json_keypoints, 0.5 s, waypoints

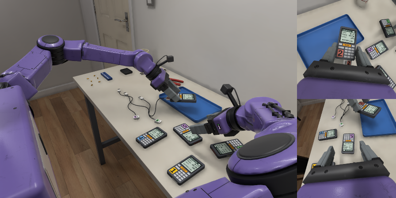R 591 15 873, -9 80 -59, 99 11 0, 80. L 657 233 866, 52 -45 -72, -65 -76 1, 59. Camera 154 -362 1299, 45 74 -50, 84 -54 -4
{"right": {"points": [601.2, -81.9, 943.9, 541.2, 9.1, 873.2, 640.2, 20.2, 873.6]}, "left": {"points": [594.2, 287.0, 953.1, 631.2, 202.7, 866.7, 682.6, 262.8, 866.1]}}

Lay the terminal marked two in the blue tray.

{"right": {"points": [601.1, -82.3, 943.6, 541.1, 8.7, 873.0, 640.0, 19.9, 873.5]}, "left": {"points": [639.7, 325.6, 927.7, 723.2, 288.9, 842.5, 724.9, 358.0, 842.4]}}
